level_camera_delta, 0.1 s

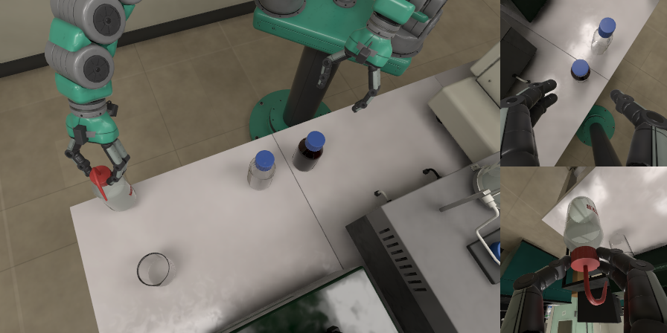R -272 618 238, -9 87 -49, 98 0 -18, 33, tips 0 -24 144, 12 25 146, -12 26 146. L 252 562 430, -24 91 -34, -81 0 58, 79, tips 0 49 145, 12 -47 146, -12 -48 146. Camera 815, 7 92 39, 100 -7 0

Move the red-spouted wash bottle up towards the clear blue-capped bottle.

R499497500500500500485t500531485i500474491m500472490 L500500500500500500501t500500500i500500500m500500500
